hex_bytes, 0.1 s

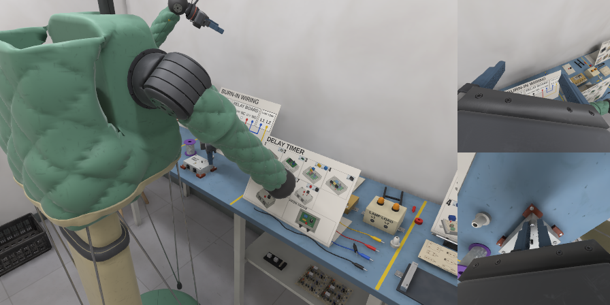R -101 786 1316, 0 100 0, 23 0 -97, 16. L -51 184 1527, 83 51 25, 23 9 -97, 110. Base. Camera 840, 0 49 87, 100 1 0

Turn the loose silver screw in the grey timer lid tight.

8007FA8037FF7FE560DB2800800800800800800000800800800
